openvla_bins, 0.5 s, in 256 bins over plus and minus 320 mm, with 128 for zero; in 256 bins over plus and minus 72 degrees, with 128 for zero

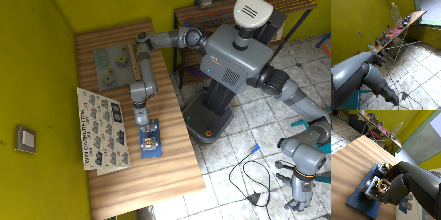R -102 74 997, 3 40 92, 9 91 -40, 43, tips 17 16 124, 26 76 125, 6 76 125, -14 42 57. L 487 331 740, 3 39 92, -16 -91 39, 96, tips 17 13 122, 29 -106 123, 6 -107 125, -18 -107 121. Base. Camera 1064, -3 -39 -92

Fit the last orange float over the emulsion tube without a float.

128 129 131 128 128 128 74 128 128 128 128 128 128 128 128 128 128 128 128 128 128 128 128 128 128 255 128 128 128 128 128 128 128 128 128 128 128 128 128 128 128
